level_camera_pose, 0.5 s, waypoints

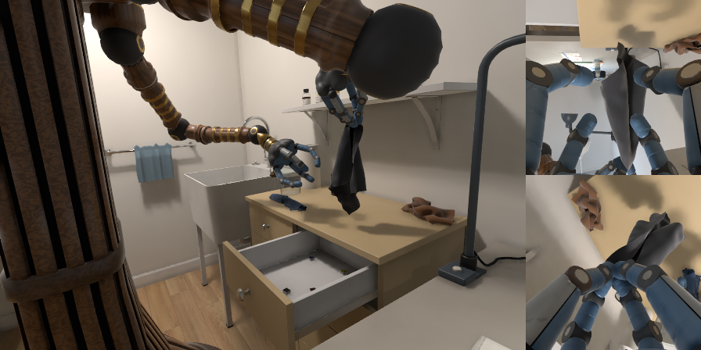R 271 -1 798, 44 87 21, -71 19 68, 0, tips 0 -8 181, 10 1 181, 0 12 181, -13 -2 179. L 145 176 924, 59 50 -63, 33 56 76, 72, tips 0 46 179, 46 0 178, 0 -45 178, -46 0 178. Base. Camera 494, -1 18 98, 100 7 0
R568500449544587521429519568000t500500500i500500500m500500500r500500500 L536544481559550437533556576072t500500500i500500500m500500500r500500500 B500500500

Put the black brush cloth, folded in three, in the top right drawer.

R568500450531594515470495595000t500517490i477499486m500477486r520503488 L533544477570544444523561576072
